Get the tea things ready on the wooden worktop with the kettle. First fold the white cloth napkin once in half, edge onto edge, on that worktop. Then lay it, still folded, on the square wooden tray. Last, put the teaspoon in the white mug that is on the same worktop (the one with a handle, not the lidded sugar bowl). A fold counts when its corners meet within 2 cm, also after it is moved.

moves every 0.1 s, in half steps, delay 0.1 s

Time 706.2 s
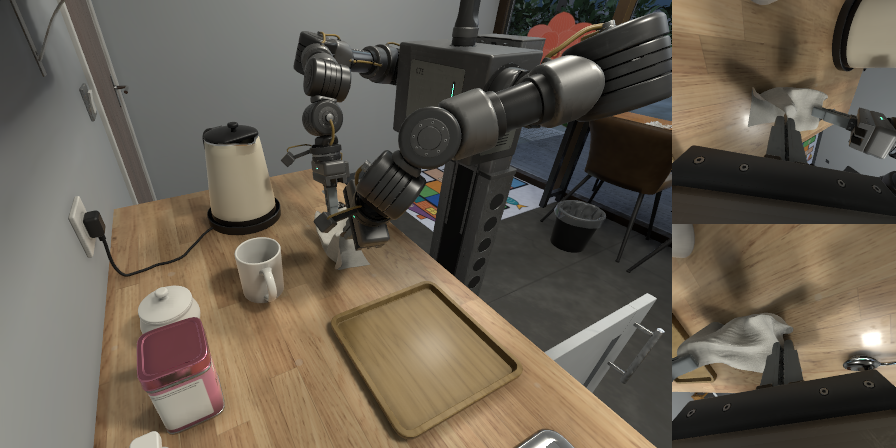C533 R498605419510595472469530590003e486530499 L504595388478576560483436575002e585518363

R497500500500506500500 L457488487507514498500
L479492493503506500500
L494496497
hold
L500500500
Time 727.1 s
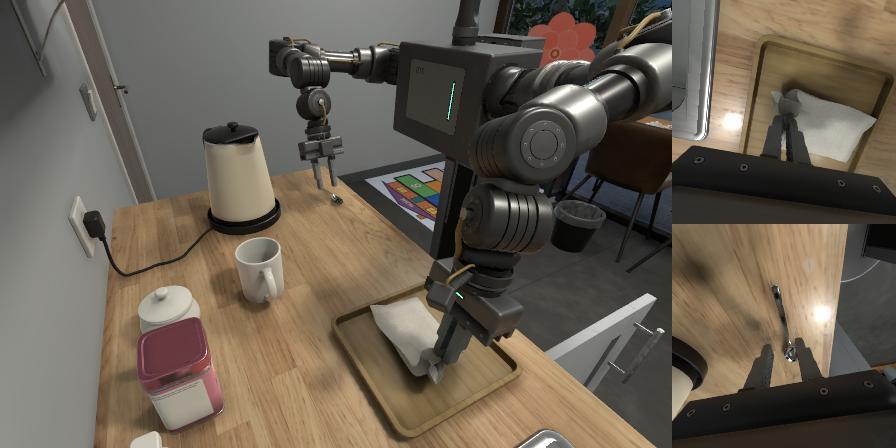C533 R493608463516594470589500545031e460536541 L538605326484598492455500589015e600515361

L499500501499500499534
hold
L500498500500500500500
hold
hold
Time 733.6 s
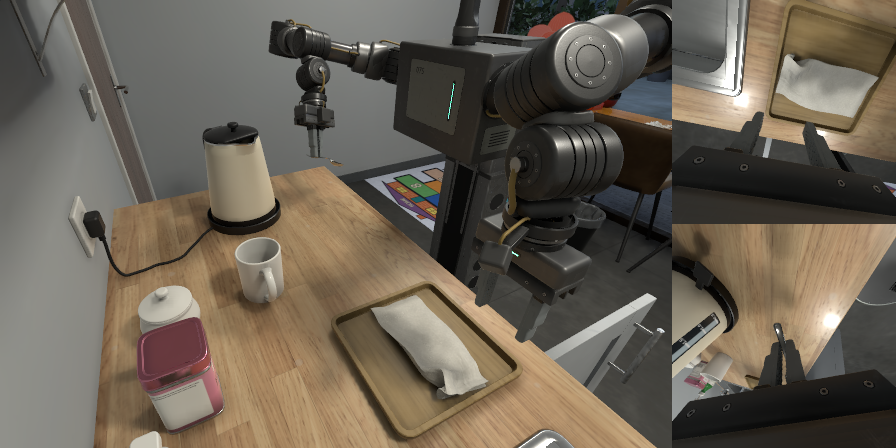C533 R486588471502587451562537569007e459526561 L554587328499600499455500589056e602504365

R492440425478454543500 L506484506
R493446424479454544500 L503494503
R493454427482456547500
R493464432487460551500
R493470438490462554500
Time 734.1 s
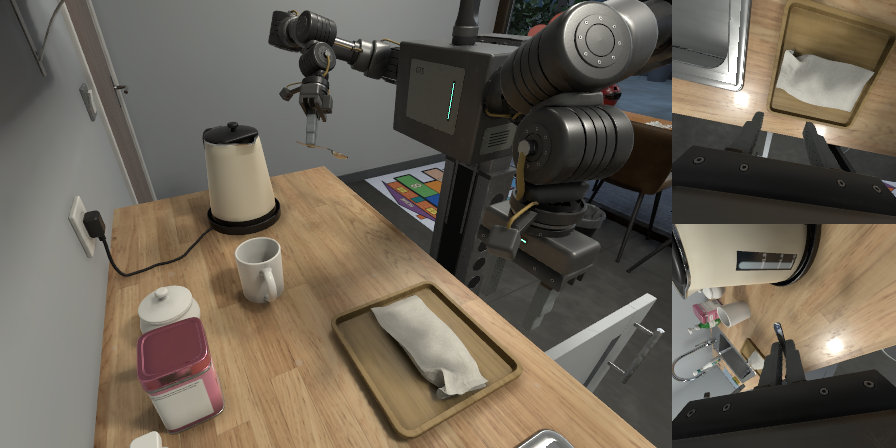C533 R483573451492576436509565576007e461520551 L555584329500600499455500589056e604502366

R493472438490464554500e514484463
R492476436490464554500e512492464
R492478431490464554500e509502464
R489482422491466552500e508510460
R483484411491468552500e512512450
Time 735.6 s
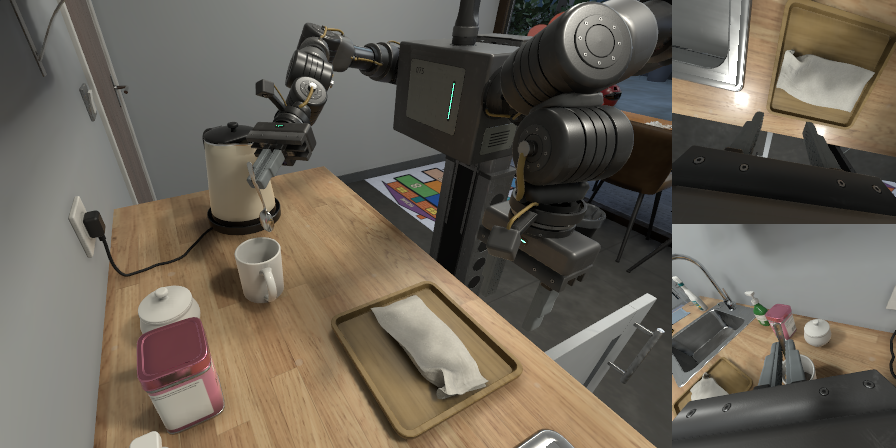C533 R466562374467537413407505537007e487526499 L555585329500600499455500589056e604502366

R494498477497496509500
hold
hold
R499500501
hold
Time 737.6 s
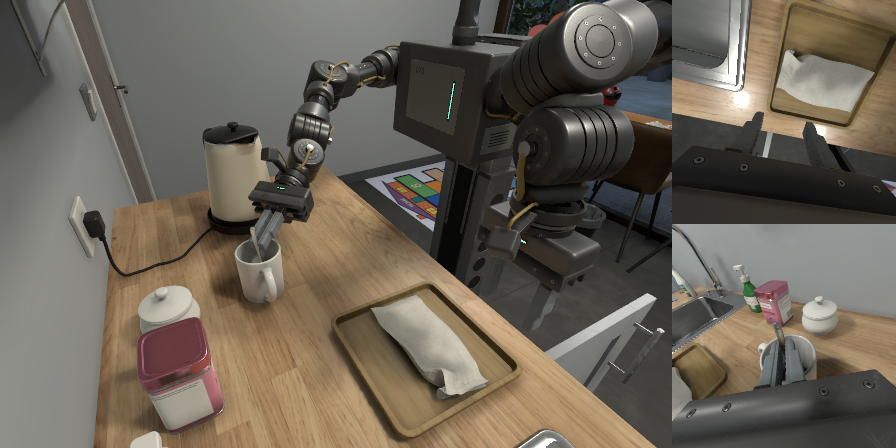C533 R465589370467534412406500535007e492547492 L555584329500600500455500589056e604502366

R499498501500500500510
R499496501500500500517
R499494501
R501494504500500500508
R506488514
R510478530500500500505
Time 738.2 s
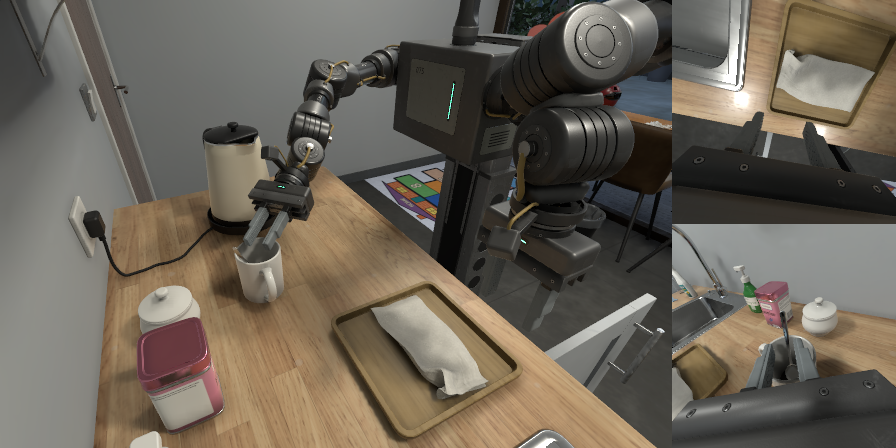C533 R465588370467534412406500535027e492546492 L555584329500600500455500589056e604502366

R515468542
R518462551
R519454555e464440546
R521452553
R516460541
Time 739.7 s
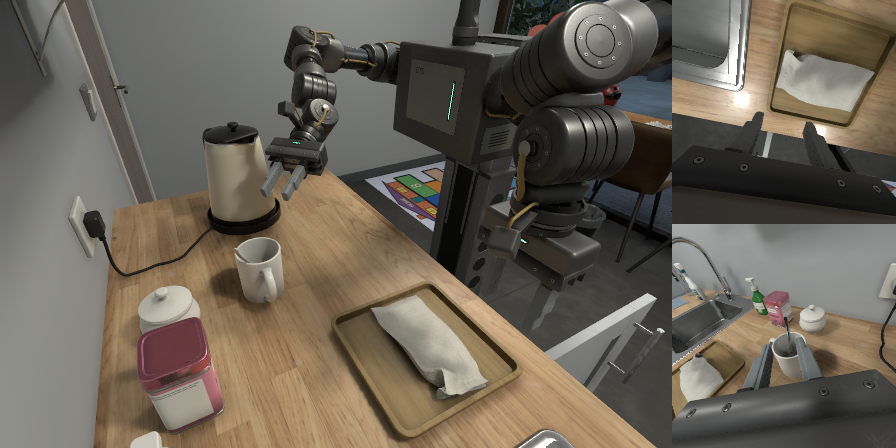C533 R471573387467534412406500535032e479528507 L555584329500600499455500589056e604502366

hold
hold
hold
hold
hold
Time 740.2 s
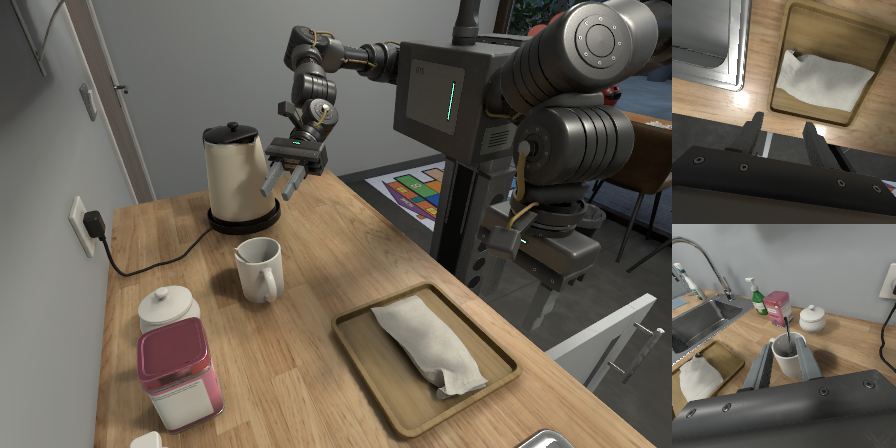C533 R471573387467534412406500535032e479528507 L555584329500600499455500589056e604502366

done
